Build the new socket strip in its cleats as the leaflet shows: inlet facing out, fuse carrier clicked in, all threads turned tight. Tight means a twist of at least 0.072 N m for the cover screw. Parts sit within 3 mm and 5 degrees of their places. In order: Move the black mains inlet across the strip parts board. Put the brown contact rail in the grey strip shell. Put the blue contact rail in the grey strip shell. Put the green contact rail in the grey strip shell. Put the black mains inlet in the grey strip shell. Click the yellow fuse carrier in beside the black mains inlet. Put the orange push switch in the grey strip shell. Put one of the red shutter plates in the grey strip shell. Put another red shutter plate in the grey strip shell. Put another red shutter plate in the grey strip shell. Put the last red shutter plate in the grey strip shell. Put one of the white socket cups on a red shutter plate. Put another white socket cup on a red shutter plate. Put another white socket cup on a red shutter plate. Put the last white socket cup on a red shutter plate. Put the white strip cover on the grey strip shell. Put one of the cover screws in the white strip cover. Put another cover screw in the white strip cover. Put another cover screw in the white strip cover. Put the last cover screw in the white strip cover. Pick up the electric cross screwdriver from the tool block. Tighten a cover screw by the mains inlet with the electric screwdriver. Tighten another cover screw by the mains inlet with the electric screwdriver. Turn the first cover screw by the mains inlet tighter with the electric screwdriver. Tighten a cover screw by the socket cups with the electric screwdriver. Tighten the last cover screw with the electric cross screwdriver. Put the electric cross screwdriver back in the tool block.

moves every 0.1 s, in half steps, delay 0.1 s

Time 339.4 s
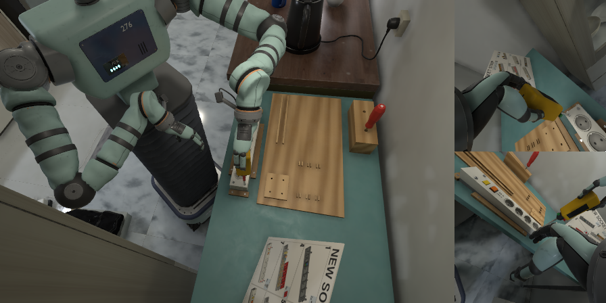C559 R452674363500600500592500462074t512496604i518583605m503583605e390637308 L496645330500600500515500599038t511487605i518435605m504437605e522617421

hold
L496494502500504498500t504476495
L496492502500508498500
L498492502500510500500
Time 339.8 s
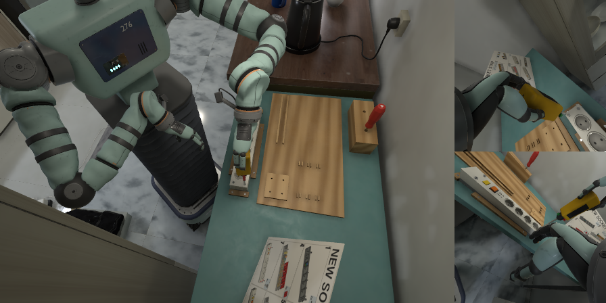C559 R452674363500600500592500462074t512496604i518583605m503583605e390636308 L496645330500600500516500599037t512487605i518436605m505437605e522617421

L498492502500510500500
L498492502500504500500
L498490502500496500500
L498490502500488500500
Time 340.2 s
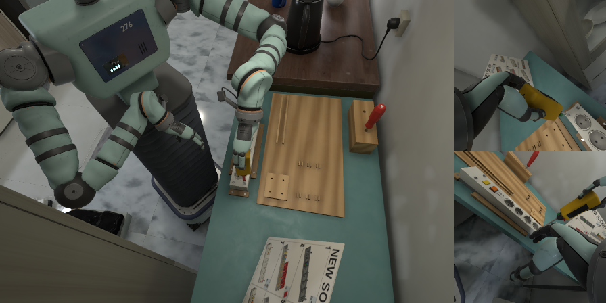C559 R452674363500600500592500462074t512496604i518583605m503583605e390636308 L496645330500600500520500598037t514486605i518435605m504437605e522617421

L496492502500484500500
L498494502500482500500
L498494502500486500500
hold
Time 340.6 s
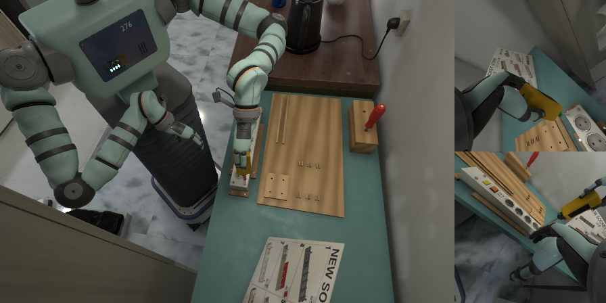C559 R452674363500600500592500462074t512496604i518583605m503583605e390636308 L496644330500600500508500600037t513486605i518435605m504437605e523616421

L498494502500504500500
L498492502500510500500
L498492502500510500500
hold
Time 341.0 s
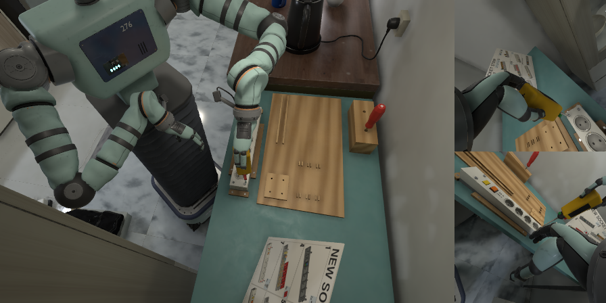C559 R452674363500600500592500462074t512496604i518583605m503583605e390636308 L496643330499600500512500599037t513486605i518435605m504437605e523616421

L496492502
hold
hold
hold
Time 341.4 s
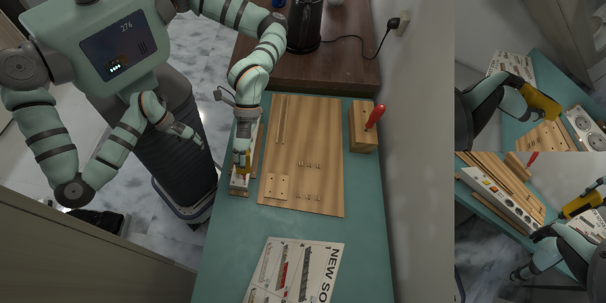C559 R452674363500600500592500462074t512496604i518583605m503583605e390636308 L496643330499600500513500599037t513486605i518435605m504437605e523615421

L500474502
L506454504
L527448518500492500500
L552450531500482498500e518474533
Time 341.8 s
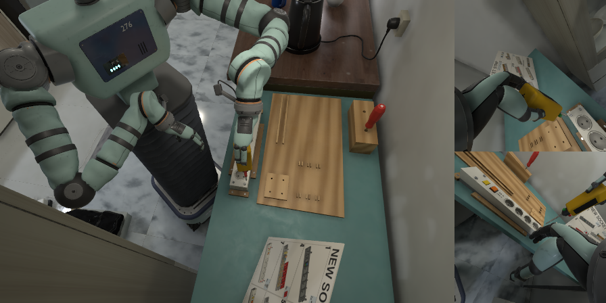C559 R452674363500600500592500462074t512496604i518583605m503583605e390636308 L498637331499600500512500599037t513486605i518435605m505437605e524612421

L572466541500476500500
L583484547500472500500
L589494550500472500500
L591496550500472500500
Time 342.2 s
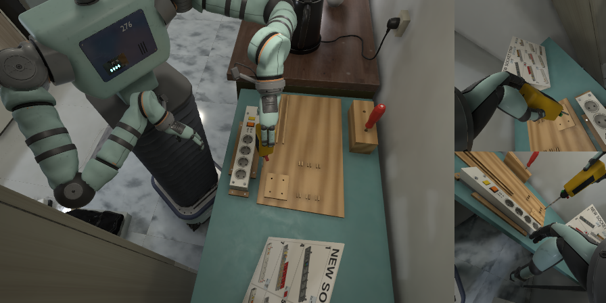C559 R452674363500600500592500462074t512496604i518583605m503583605e390636308 L515632340499600500493500600037t513486605i518435605m504437605e528608431

L589496550500470498500
L587494550500470498500
L587494550502472500500
L587494548502472500500
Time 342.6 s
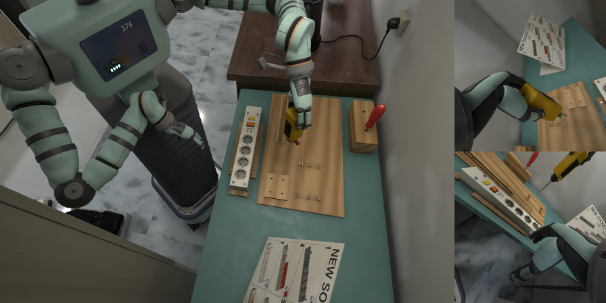C559 R452674363500600500592500462074t512496604i518583605m503583605e390636308 L535632351499600500471500596037t513486605i518435605m504437605e530605444

L587496548500470498500e500496532
L587494548500470498500e498498528
L587496550500470498500
L587492550500470498500
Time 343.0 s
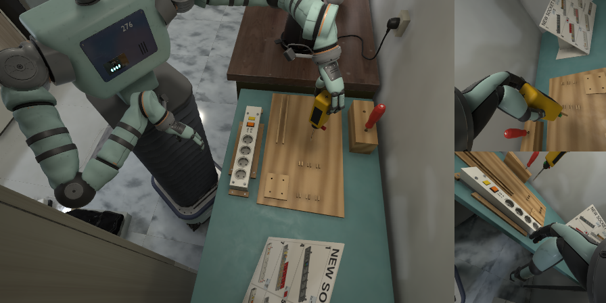C559 R452674363500600500592500462074t512496604i518583605m503583605e390637308 L556632362499600500450500587037t513486605i518435605m504437605e530604452

L587496548500472498500
L587494548500472498500
L587494548500470500500
L587492548500470498500
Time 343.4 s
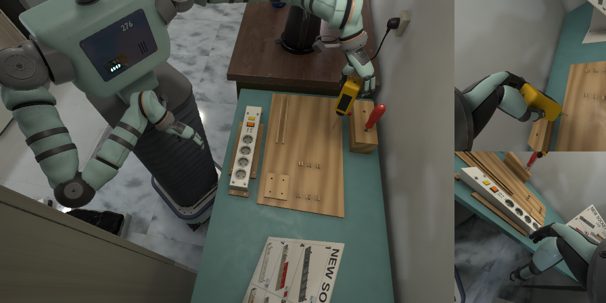C559 R452674363500600500592500462074t512496604i518583605m503583605e390636308 L576632373499600500432500574037t513486605i518435605m504437605e529602456

L587492548502472498500
L585494548502472498500
L583494545500472498500
L577494543500474498500
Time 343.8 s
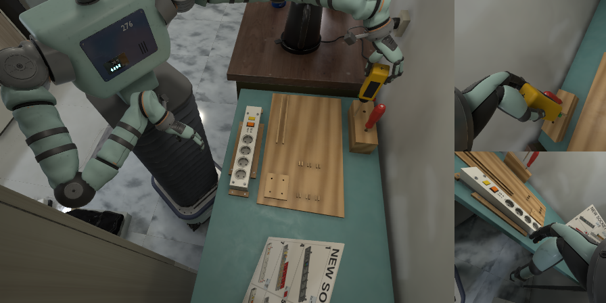C559 R452674363500600500592500462074t512496604i518583605m503583605e390636308 L596632384499600500418499557037t513486605i518435605m504437605e530600453

L558496532500478498500
L539500523500484498500
L519504511
L504506502
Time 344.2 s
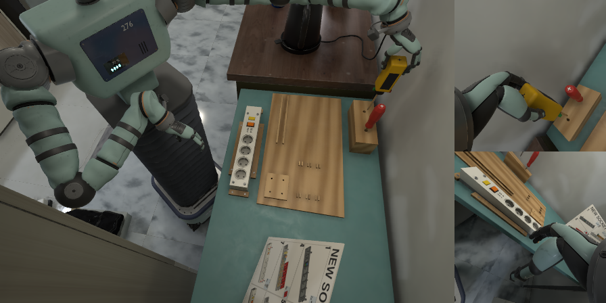C559 R452674363500600500592500462074t512496604i518583605m503583605e390636308 L609633390499600499411499545037t513486605i518435605m504437605e530599446

L496504500
L496500500500498498500
hold
Lt503476494i500517497m499506499
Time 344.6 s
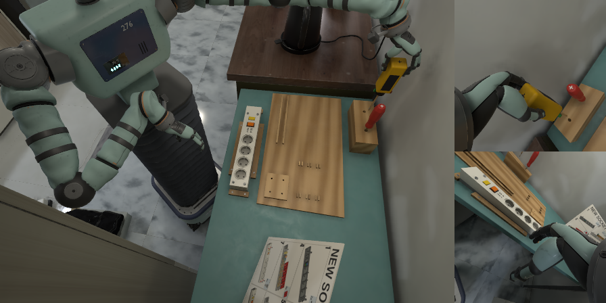C559 R452674363500600500592500462074t512496604i518583605m503583605e390636308 L610635390500600499410500544037t513486605i518435605m504437605e530600446

hold
hold
hold
L494492500
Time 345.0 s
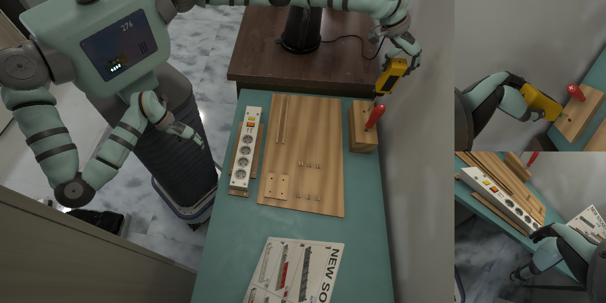C559 R452674363500600500592500462074t512496604i518583605m503583605e390636308 L610635390500600500410500544037t513486605i519435606m504437605e530600446

L492492499t503478494i499516496m499505498
hold
hold
hold
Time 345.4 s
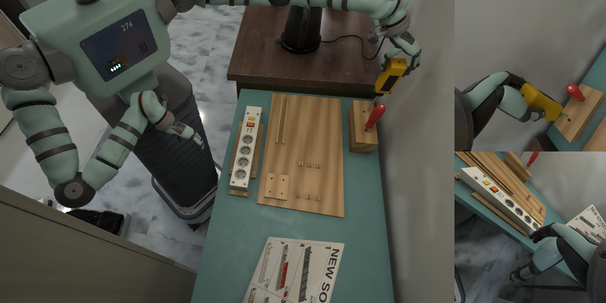C559 R452674363500600500592500462074t512496604i518583605m503583605e390636308 L609635390500600500410500544037t514486604i518435605m503438605e530600446

L494498506t502476494i500517496m500505499
L493502510
L493504512502502500500m501506499
L493506512
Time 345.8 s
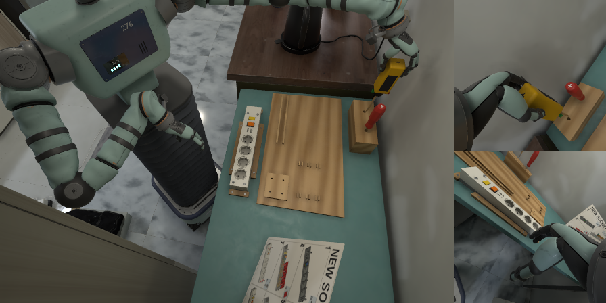C559 R452674363500600500592500462074t512496604i518583605m503583605e390636308 L609637391500600500410500544037t514486604i519435605m503437605e530601447

L493508508
L496508504
L496506502
L496506500t502477495i498516497
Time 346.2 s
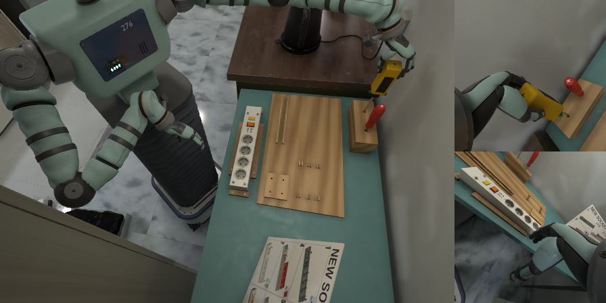C559 R452674363500600500592500462074t512496604i518583605m503583605e390636308 L609639393500600500410499545037t514486604i520435605m504437605e530602449

L496508500
L496508502
L498510502
hold
